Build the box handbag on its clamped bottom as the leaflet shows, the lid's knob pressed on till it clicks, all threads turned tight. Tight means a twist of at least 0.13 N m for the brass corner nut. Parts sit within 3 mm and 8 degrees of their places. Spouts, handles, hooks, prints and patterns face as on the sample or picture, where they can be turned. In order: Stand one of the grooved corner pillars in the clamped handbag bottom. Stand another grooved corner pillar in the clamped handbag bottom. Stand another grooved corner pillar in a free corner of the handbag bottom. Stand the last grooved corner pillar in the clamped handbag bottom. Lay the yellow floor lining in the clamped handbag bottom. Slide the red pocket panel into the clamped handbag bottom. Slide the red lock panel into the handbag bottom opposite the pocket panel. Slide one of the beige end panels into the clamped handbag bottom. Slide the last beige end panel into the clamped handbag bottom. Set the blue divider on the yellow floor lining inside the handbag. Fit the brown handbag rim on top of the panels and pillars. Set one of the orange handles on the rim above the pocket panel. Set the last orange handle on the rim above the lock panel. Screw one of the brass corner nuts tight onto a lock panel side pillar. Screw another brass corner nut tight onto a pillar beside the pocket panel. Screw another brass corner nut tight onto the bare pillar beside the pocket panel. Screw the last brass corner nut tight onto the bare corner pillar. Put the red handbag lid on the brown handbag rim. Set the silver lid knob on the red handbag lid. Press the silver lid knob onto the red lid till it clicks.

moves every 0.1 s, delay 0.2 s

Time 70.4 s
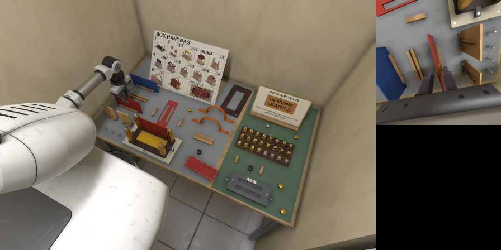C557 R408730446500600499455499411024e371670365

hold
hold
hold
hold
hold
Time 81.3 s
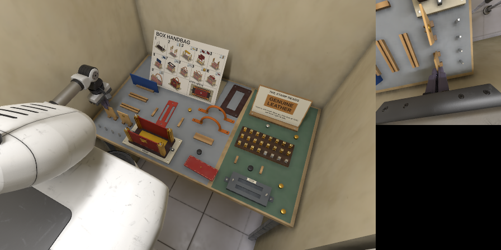C557 R386726431500600499455499411003e360663346

R514453489500517500500
R522461483500526500500
R530471478500535499500
R534478474499541499500
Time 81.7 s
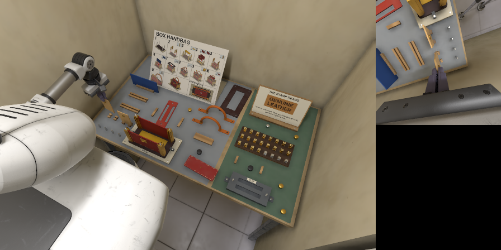C557 R392707427499600499436499423003e360652344

R536481472499544500500
R537481471500545500500
R537481472500545500500
R536482473499543499500
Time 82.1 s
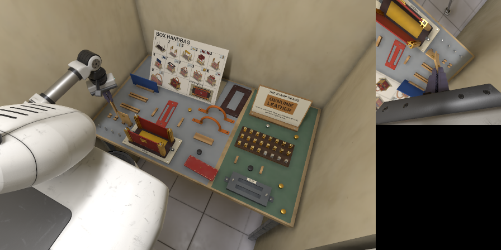C557 R404699418499600499406499465003e359650341

R532484475499539499500
R528487478499534499500
R522497484500526500500
R516507489500518500500
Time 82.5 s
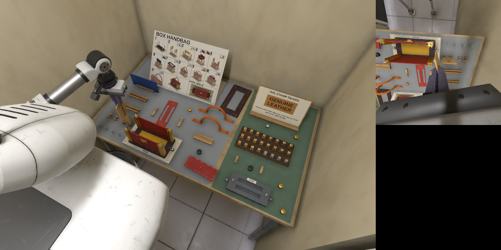C557 R417692407500600499403500523003e359650340

R509514494500510500500
R504516497
R501511499500501499500
hold
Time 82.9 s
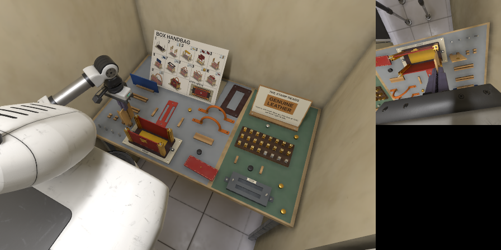C557 R423695402499600499411500545003e359652342

R499500500500500500500
hold
R500500500
hold
hold
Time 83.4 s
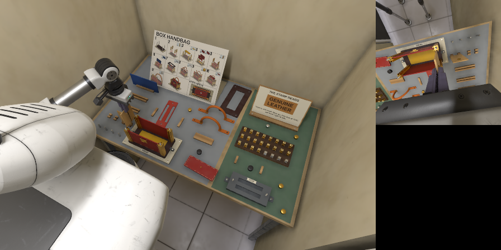C557 R423697402500600499411500545003e359654342

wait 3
R499503500
R499506501500500501500
R499508501
R500508500
R500505500
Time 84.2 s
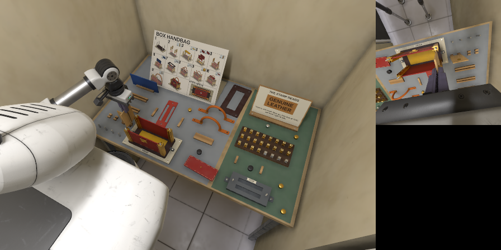C557 R423698402499600499411500545003e359655342

hold
hold
hold
R500509500
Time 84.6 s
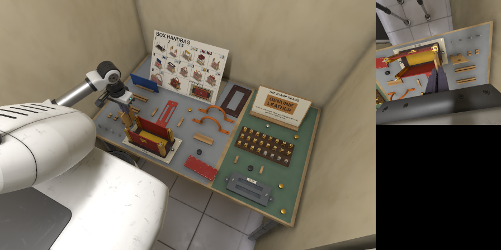C557 R423700402499600499411500545003e359655342

R500520500
R500530500
R499534500
R499535500
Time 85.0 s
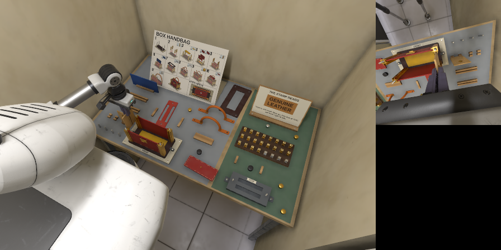C557 R423705402499600499411500545003e359657342

R500533500
R500526500
R500519500
R500513500
